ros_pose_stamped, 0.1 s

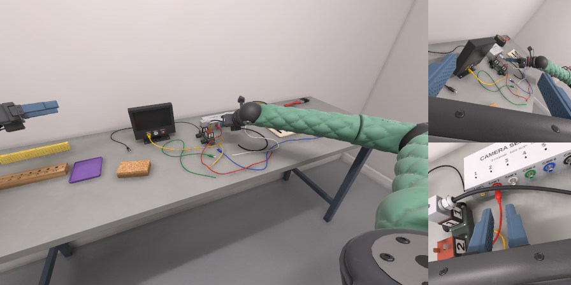R 795 -490 883, 80 1 -60, -13 -97 -19, 18. L 843 111 1081, 24 -97 -7, -88 -24 41, 110. Camera 138 -47 1307, 72 -42 -55, -50 -86 0
right_pose: {position: {x: 0.7950, y: -0.4895, z: 0.8834}, orientation: {x: -0.888, y: 0.101, z: -0.444, w: 0.058}}
right_gripper: {position: 0.0178}
left_pose: {position: {x: 0.8428, y: 0.1107, z: 1.0807}, orientation: {x: 0.658, y: -0.321, z: 0.434, w: 0.525}}
left_gripper: {position: 0.1100}

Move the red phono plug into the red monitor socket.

right_pose: {position: {x: 0.8047, y: -0.4901, z: 0.8738}, orientation: {x: -0.886, y: 0.103, z: -0.448, w: 0.055}}
left_pose: {position: {x: 0.8428, y: 0.1100, z: 1.0807}, orientation: {x: 0.658, y: -0.321, z: 0.435, w: 0.525}}
